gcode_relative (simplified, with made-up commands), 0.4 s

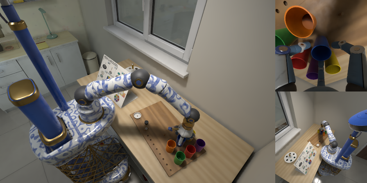R 432 -452 823, 0 0 -100, 94 35 0, 63, tips 0 -40 141, 34 20 141, -34 20 141. Base. Camera -59 -617 1675, 45 55 -70, 78 -63 0

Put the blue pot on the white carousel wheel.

G91 G1 X0.1 Y-0.4 Z-5.9 A0.0 B0.0 C0.0 S49.1
M100 (thumb) 0.0 4.3 -5.2
M100 (index) -6.1 -3.4 -7.3
M100 (middle) 6.1 -3.2 -7.3
